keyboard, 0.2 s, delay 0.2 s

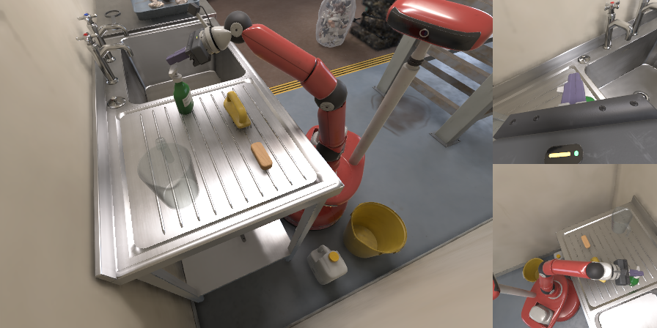R -237 367 655, -93 37 -2, -2 0 100, 0. Camera 1446, -2 81 58, 100 3 0

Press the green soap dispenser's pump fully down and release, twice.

> d1 f13 s2
